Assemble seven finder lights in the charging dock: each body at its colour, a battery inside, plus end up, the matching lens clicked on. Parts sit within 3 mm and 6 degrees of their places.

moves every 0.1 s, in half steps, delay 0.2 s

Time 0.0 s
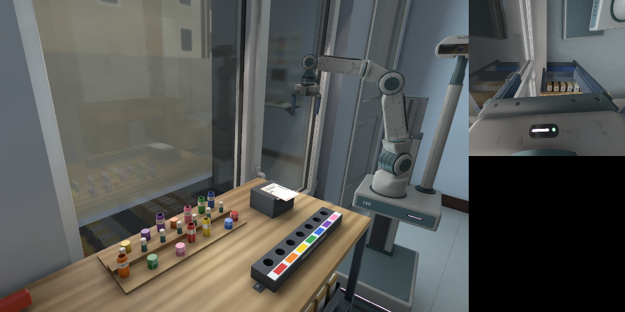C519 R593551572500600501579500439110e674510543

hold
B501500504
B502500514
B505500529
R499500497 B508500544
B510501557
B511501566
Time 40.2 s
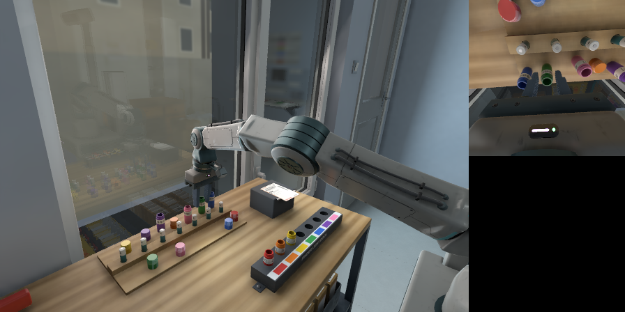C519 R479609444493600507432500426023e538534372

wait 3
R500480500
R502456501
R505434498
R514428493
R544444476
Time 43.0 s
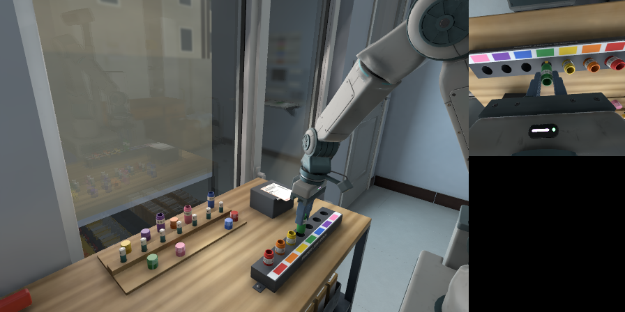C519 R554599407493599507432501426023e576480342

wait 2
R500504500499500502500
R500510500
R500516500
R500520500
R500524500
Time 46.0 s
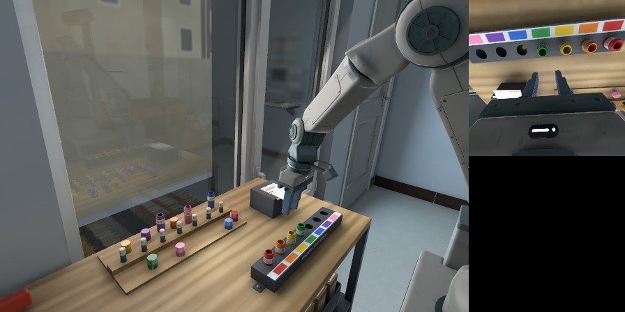C519 R541593416492599507432500426035e567485344

R410500562
R410502562
R410500562
R410500562
R412500563502500501500
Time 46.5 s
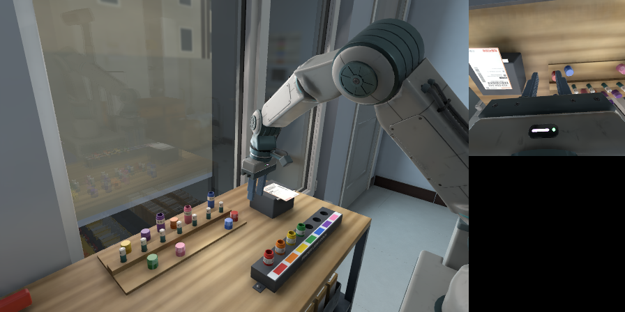C519 R515593433493600506432500426035e552500355

R412500563
R412502563
R419512558
R431524550
R456528533
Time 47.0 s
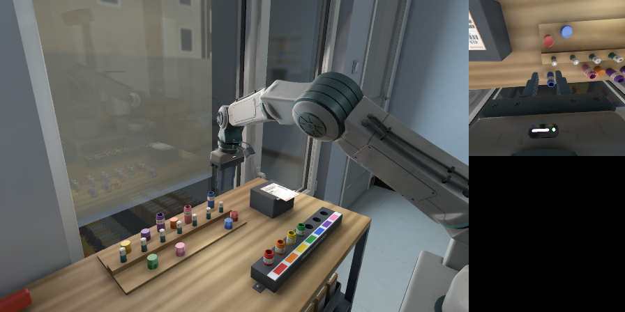C519 R493594449493600507432500426035e544521372

R480526515
R494516504
hold
hold
hold
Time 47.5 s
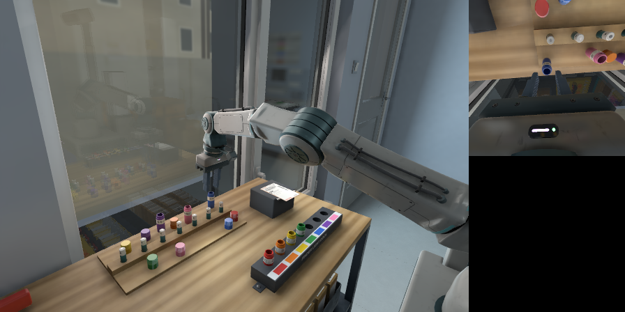C519 R486599453493599507432500426035e543531379

hold
hold
R500510500
R501522498
R501534498
R500536500
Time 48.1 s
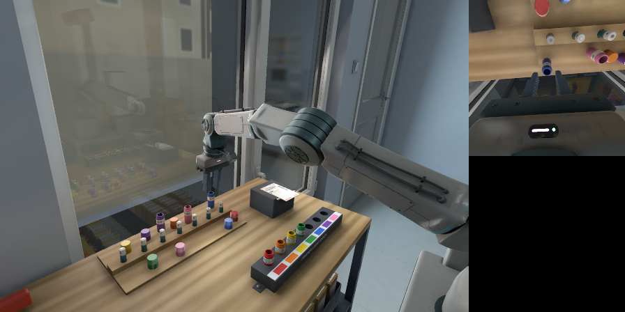C519 R487601453493599507432500427035e543531378

R500532500
R500524500
R500512500e493512497
R500506500e495508498
hold
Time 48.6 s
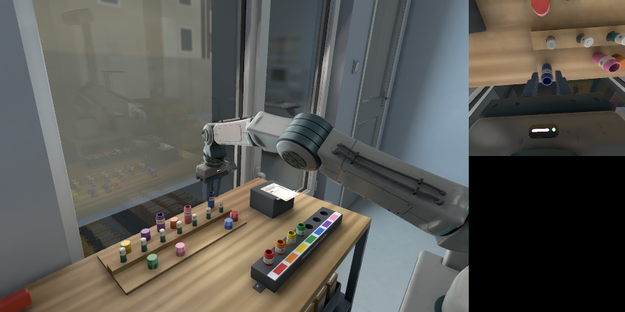C519 R487608453493599507432500426035e542534378

hold
hold
R500500500501500498479
hold
R500500500500500500500
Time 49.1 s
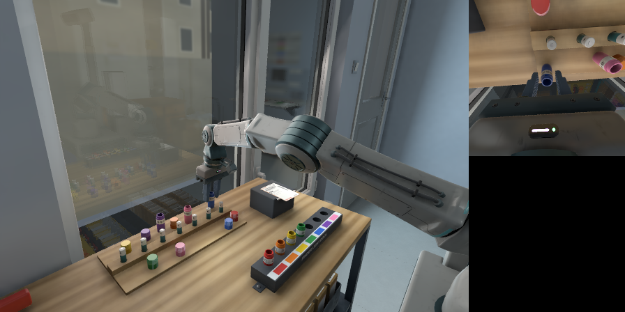C519 R487609453493599507432501426023e541535378

hold
hold
hold
R503482499
R509462495
R532446482
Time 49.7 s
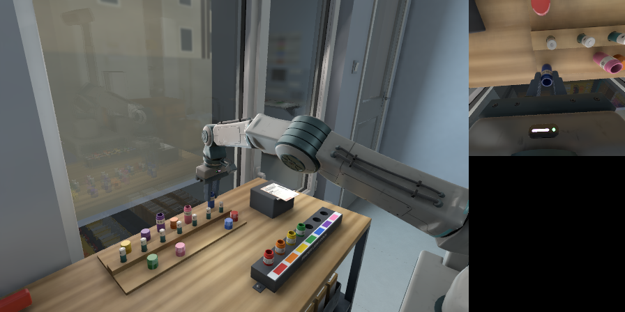C519 R487608453493599507432500426023e541534378

R560442470
R580448459
R591462455
R594476453e531418442
R597484452e533428447
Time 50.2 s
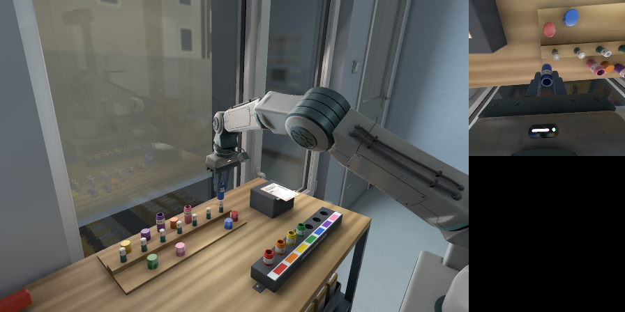C519 R502595446492599508432500426023e546513366

R597490452
R597496452
R598498453
R598500453
R597500452
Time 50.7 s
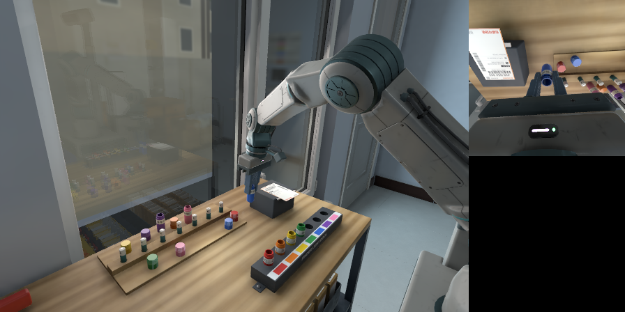C519 R525593435492599508432500426023e558495354

R597500452
R597500452
R596504453e555462476
R585516457
R569526465
